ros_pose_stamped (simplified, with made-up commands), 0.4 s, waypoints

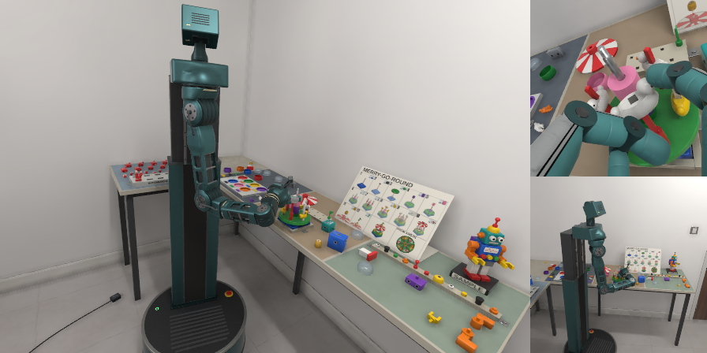R 170 380 963, -49 84 -25, 57 9 -82, 48, tips 0 29 107, 30 17 153, -30 17 153. Base. Camera 1096 -147 1391, -87 37 -32, 36 93 9
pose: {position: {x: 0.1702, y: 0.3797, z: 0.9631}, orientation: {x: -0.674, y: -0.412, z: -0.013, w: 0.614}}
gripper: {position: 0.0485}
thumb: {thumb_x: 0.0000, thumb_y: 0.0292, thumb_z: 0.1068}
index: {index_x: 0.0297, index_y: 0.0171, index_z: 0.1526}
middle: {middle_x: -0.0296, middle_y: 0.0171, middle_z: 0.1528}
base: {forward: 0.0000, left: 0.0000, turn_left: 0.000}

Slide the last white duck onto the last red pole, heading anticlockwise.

pose: {position: {x: 0.1701, y: 0.3796, z: 0.9542}, orientation: {x: -0.677, y: -0.414, z: -0.014, w: 0.609}}
gripper: {position: 0.0349}
thumb: {thumb_x: 0.0000, thumb_y: 0.0294, thumb_z: 0.1062}
index: {index_x: 0.0227, index_y: 0.0132, index_z: 0.1507}
middle: {middle_x: -0.0229, middle_y: 0.0129, middle_z: 0.1511}
base: {forward: 0.0000, left: 0.0000, turn_left: -0.001}
